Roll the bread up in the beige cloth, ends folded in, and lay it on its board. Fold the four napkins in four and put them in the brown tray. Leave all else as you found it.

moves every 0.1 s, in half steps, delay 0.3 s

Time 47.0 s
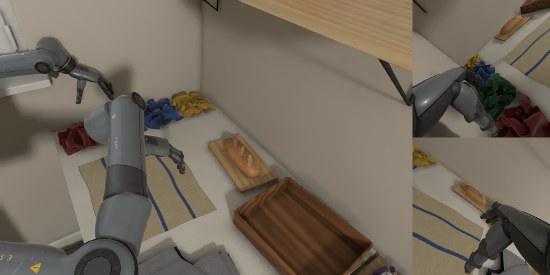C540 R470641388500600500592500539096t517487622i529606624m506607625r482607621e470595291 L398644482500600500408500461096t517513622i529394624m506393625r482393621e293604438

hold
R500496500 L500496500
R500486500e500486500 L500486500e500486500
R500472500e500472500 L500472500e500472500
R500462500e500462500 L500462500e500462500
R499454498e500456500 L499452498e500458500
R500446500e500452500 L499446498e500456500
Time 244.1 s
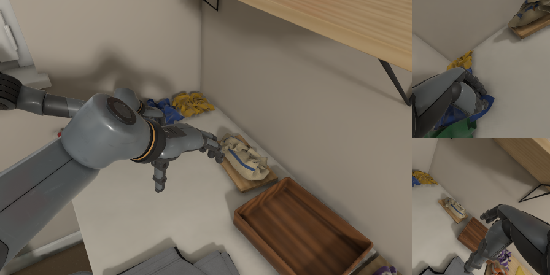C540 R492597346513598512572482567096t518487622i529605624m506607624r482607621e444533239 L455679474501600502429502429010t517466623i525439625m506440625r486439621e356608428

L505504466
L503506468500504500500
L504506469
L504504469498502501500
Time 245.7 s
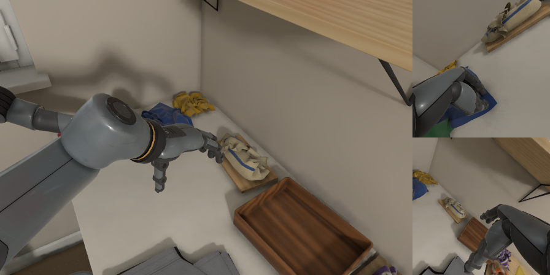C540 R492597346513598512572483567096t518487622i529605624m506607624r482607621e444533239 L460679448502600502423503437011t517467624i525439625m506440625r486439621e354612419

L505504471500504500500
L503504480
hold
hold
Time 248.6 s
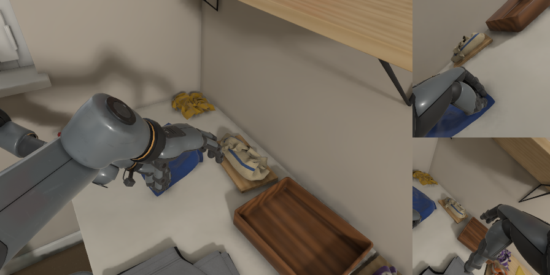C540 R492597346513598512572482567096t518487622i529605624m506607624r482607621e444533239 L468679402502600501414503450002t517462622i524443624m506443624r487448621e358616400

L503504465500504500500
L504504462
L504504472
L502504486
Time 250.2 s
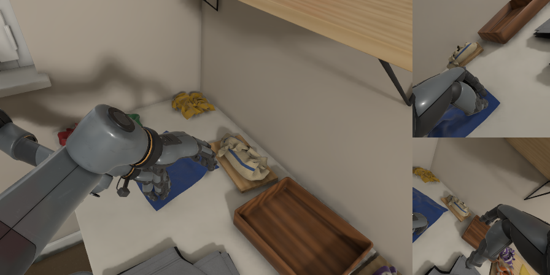C540 R489606351512599510574485566087t517494624i528596626m506600625r483600621e449541243 L468673391502600501411503454006t517465623i524442624m506442624r487447621e358616401

R479564531497502502500m500493500r500495500 L469488549500498500500
R480562533497502502500t500510500i499491500m500489500r500495500 L470490550500496500500
R480562533497502502500t500511500m500488500r501493500 L472490552
R480562533497504502500t500511500i499490500m500490500r501489500 L470490550500498503500
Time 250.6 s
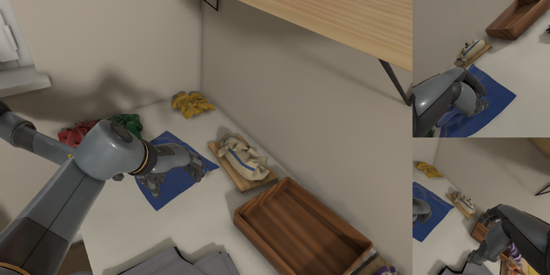C540 R484620358509599508575488565072t517502624i527590625m506591624r484588621e454552250 L463669400503600501412503452010t517466623i525440625m506440624r486440621e353614411

R481560535t500510500i499494500m500495500r501494500e507546542 L470490550501498502500
R481562535500502503500t500502500i500495500m500495500r500495500 L470494550500498500500
R484560535500502503500t500502500i500495500m500495500r500494500 L472498549500498500500
R484560538497502502500t500503500i500495500m500495500 L473502551500496500500e474486525
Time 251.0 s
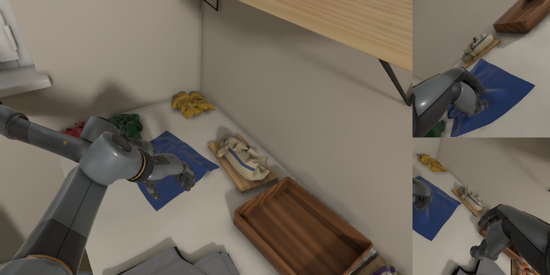C540 R480633365507600505577491563047t517515624i527580625m506578625r485579621e456565258 L456667411502600501413502450010t517466623i525440625m506440624r486440621e345613415

R485560539t500506500i500495500m500495500r501494500 L474508552
R485560539500502503500t500504500i499495500m500495500r501494500 L477510553500498500500
R485560537500502503500t500505500i500495500m500495500r501494500e492538546 L477512553500498500500
R485560537498502501500t500505500i499495500m500495500r500495500e492534549 L474514552
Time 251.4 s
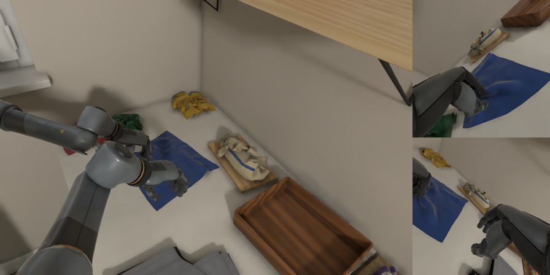C540 R476647373505600503578494562036t517520624i526573625m506571625r485572621e457575268 L450666422502600501414502449010t517466623i525440625m506440624r486440621e338610420

R485558537498500501500t500505500i499495500m500495500r501494500 L476514551500498500500
R484560538500500503500t500505500i499495500m500495500 L477512553
R485556537500502503500t500505500i500495500 L476512548500498500500
R491534522t500501500i500499500m500499500 L484508532
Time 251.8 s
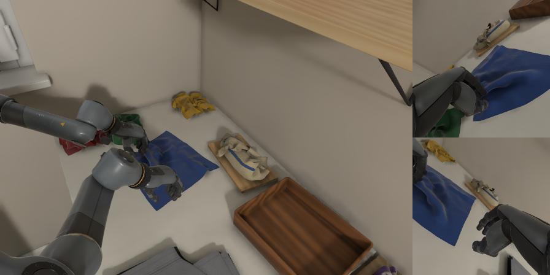C540 R473660381504600502579496561024t517526624i525567625m506565625r486565621e455583279 L444669434502600501415502448010t517466623i525440625m506440624r486440621e334608424

Rt500506498i500496499m500498499
Rt500503500i500499500m500499500
R500498497t500505499i500497499m500499500
Rt500508498i500495498m500498499
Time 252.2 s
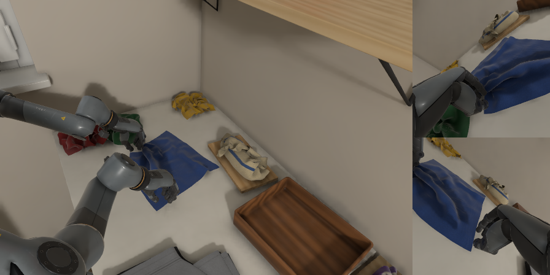C540 R470671388502600501579498561014t517531624i525561625m506561625r486561621e451590288 L440672444502600501415502447010t517466623i525440625m506440624r486440621e330605427

Rt499499500i500501500m500501500
R500508503 L500506500
R500520503m500501501 L500518497
R498530504t500498501 L499528496
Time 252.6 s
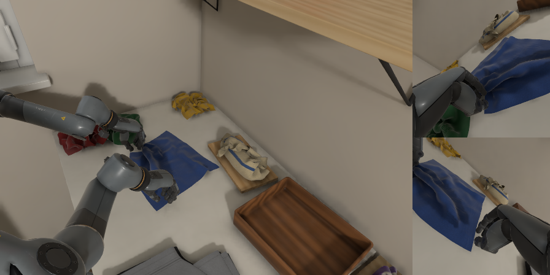C540 R470671388502600502579498561003t517538622i524557623m506559624r486561621e451590288 L440672443502600501415502447010t517466623i525440625m506440624r486440621e330605427

R496532505e491508517 L498530494
R498524504e495504514 L498524497500498500500
R498510501
hold
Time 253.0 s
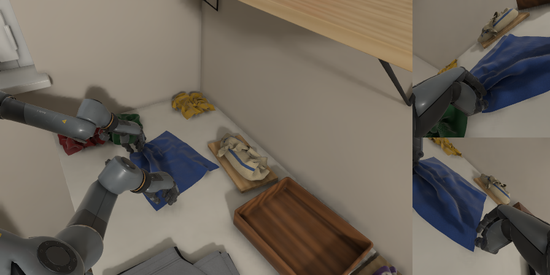C540 R470675389502600501579498561010t516534623i525560624m506560625r486561621e450592289 L440675443502600501415502447010t517466623i525440625m506440624r486440621e331606426

hold
hold
R500502500 L500502500
R500504500 L500504500
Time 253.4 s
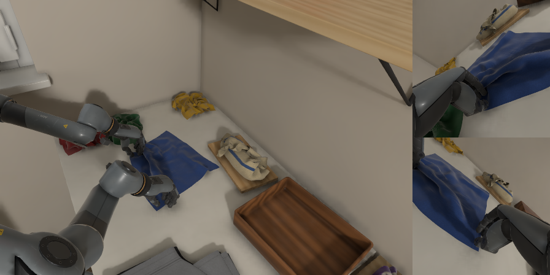C540 R469678389502600501579498561010t516533624i525561624m506560625r486561621e449592291 L440678443502600501416502446010t517466623i525440625m506440624r486440621e332607425

R500504500 L500504500
R500504500 L500504500
R500504500 L500504500
L500504500
L500504500
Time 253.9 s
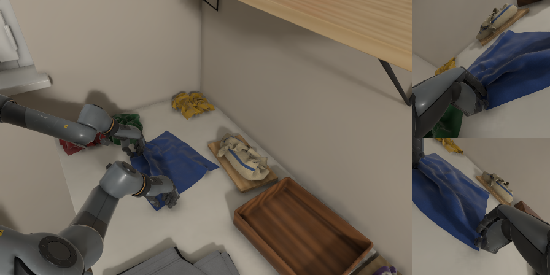C540 R469679389502600502579498561010t516533624i525561624m506560625r486561621e449593291 L440679443502600501416502446010t517466623i525440625m506440624r486440621e332607424

hold
R492504493t501500500 L491504494
R475504484500502500500 L472504486t500501501
R463504475500504500500t501498500 L457504477500498500500
R458504472499506498500 L451504475t500503501
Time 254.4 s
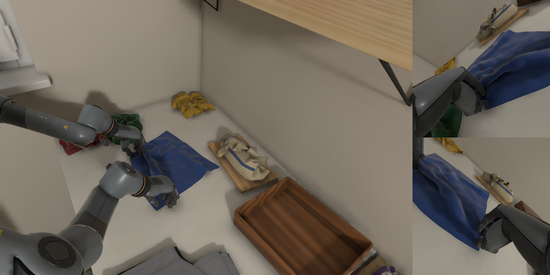C540 R469679389502600502579498561010t516534624i525561624m506560625r486561621e449593291 L440679443502600501416503446010t517466623i525440625m506440624r486440621e332607424

R458504472t500496501 L452506476500496500500t500504501
R459504473500504500500 L455506477t500504501
R461506472498504501500t500496501 L455506474501496502500
R460506470498506501500 L455506474t500505501
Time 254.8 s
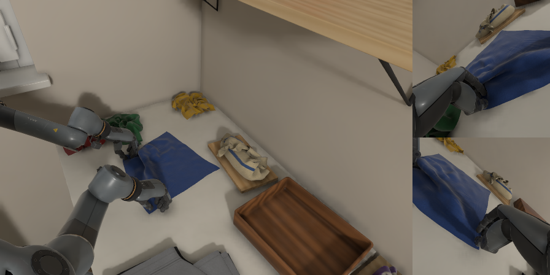C540 R463679385502600501581497559009t517535623i525561624m506560625r486561621e447595287 L432679439502600501416503445008t517464623i525440625m506440624r486440621e325606421

R460506468500506500500t499496501 L455506471498494501500
R462506466500506500500t499495501 L456506468498492501500t499506501
R463506465500506500500 L457506467500492500500
R463506465500508500500 L460506468500494500500
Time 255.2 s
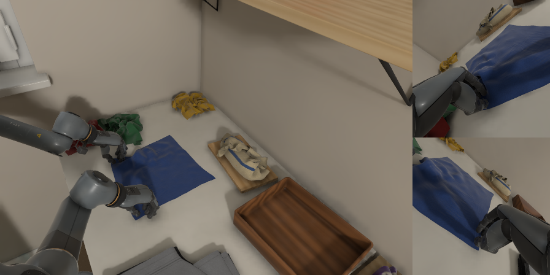C540 R454679379502600501583498556009t518535623i525561624m506560625r486561621e443597281 L423679433502600502418503443008t517465623i525440625m506440624r486440621e317604415

R471506472497506500500t499495501 L468506474
R485506487 L482506486500498500500
hold
R499506498 Lt500504501
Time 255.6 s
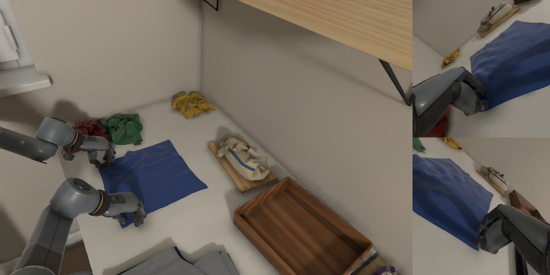C540 R447679372502600502586497552010t517534623i525561624m506560625r486561621e439599275 L415679427502600502421503439010t517466624i525440625m506440624r486440621e309603407

hold
Rt500496502
hold
R502496499 L500496503
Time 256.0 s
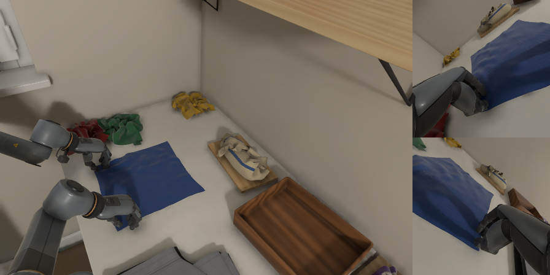C540 R445679371502600501586498551011t516533623i525561624m506560625r486561621e438599274 L413679425503600502421503438011t516468624i525440625m506440624r486440621e308602405

R504480502t500496501 L505478504t501503501
R513468510t500495500i500504500m500504500r500504500 L515466506t500504500i500496500m500496500r500496500
R519468518t500499499 L522468509500504503500t500501499
R525474526m500504500e519490518 L533474513500506503500t500501499i500495500m500495500r500495500
R531480531501500502500t500497499i501505500m500506500r499506500e520490523 L541482517500508500500t500504499i501494500m500494500r499494500
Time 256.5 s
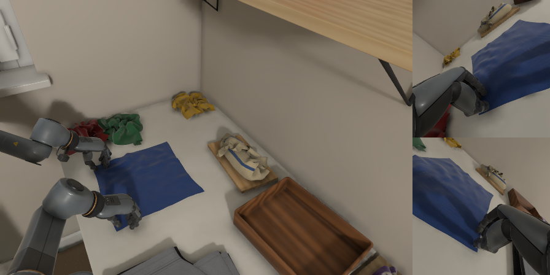C540 R445677371502600501586498551014t516530625i525561624m506560625r486561621e439599274 L413677425502600502421503438014t517470624i525440625m506440624r486440621e307602406

R535486533t500497499i500503500m500504500r500504500e517492525 L545486519500508500500t500503500m500496500r500496500
R535488533t500492500i501508501m500508500r499508500 L546488518498506501500t500507500i501493500m500493500r499493500
R537490535t500497500i500503500m500503500r500503500 L545490516498506501500t500504500i500496500m500496500r500496500
R535496533t500493500i501507500m500507500r499507500 L543494517500506500500t500508500i501492500m500492500r499492500
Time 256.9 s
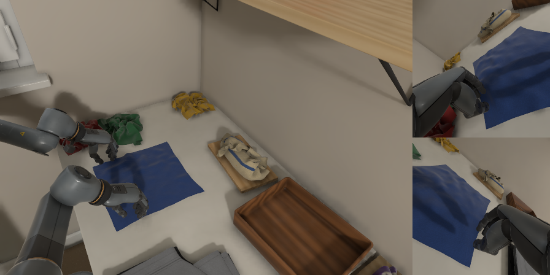C540 R450671376502600501586498551021t516528624i525565624m506565625r486565621e442597277 L420671428501600502419502441022t517472624i525434625m506434624r486434621e312603411

R535500533500500500500t500497500i500503500m500502500r500502500 L545500519500506500500t500503500i500497500m500497500r500497500
R535506533t500492500i501508500m500507500r499507500 L546506518t500508500i501493500m500493500r499493500
R533512533t501497500i500503500m500503500r500502500e510496536 L543512517500504500500t500504500i500497500m500497500r500497500
R529518528t501493500i501507500m500507500r499507500 L537518515t500508500i501493500m500493500r499493500
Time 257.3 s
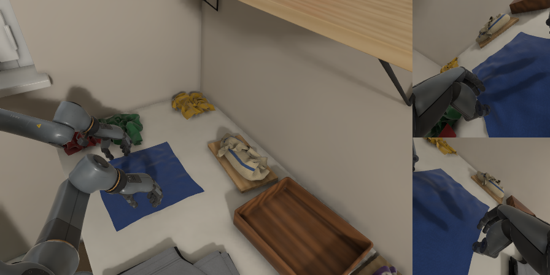C540 R458669383502600501586498551033t516522624i526571625m506572625r485572621e445596283 L429669432501600501416501445035t517479623i526427625m506427624r485427621e320605417

R524524522500500500500t500494500i501505500m500506500r499506500 L527526512500502500500e533506513
R515534513 L518534507
R508530507i500502500 L508530504
L503514500
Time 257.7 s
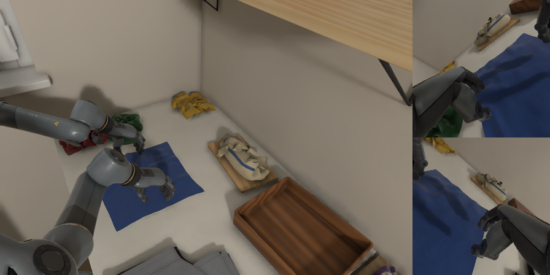C540 R465672390501600501586498551046t517516624i526578625m506578625r485578621e446595291 L439672435500600501415501448048t517486624i526421625m506421625r485421621e329608421

L502502499
hold
hold
R500506500 L499504498
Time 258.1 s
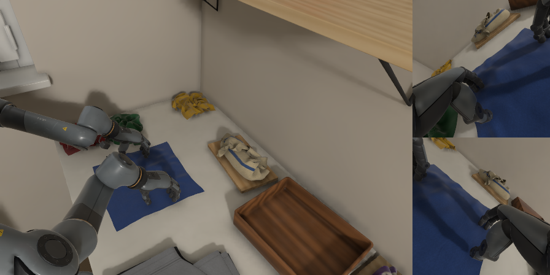C540 R468677393501600500586499551055t517511624i527582625m506583625r484583621e445597295 L441678437500600500414500448056t517489624i527417625m506417624r484417621e333609421

R498512501500498503500 L498510497
R496514501 L496512498
R500512500500500500500 L497510500
R499512498 L500508500
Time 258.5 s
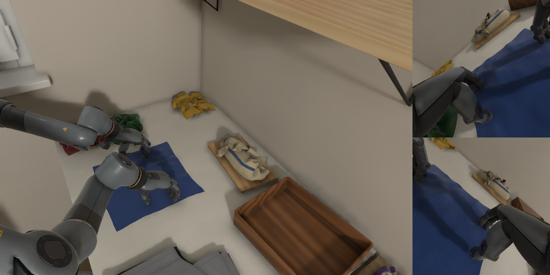C540 R468678392501600501586499551055t517511624i527582625m506583625r484583621e445597295 L441678436500600501414501448056t517489624i527417625m506417624r484417621e333609421

Rt501500500 L500510500
R500510497
R500508497
L498508501t501500500
